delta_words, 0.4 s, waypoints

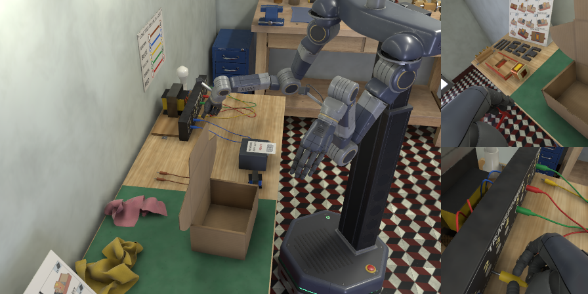R -94 1055 1746, -47 87 -16, 15 26 95, 1, tips 18 36 106, 18 58 108, 7 44 67, -10 42 60, -21 41 54. L 234 783 1043, -19 98 11, 50 0 86, 96, tips 15 12 123, 21 -106 124, 4 -106 125, -13 -107 122, -28 -104 102. Base. Camera 1089, -1 57 82, 100 1 0

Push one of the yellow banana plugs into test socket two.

R left 8 away 1 close 1t500502499i501497499m500500499r501500499l500500500 L right 0
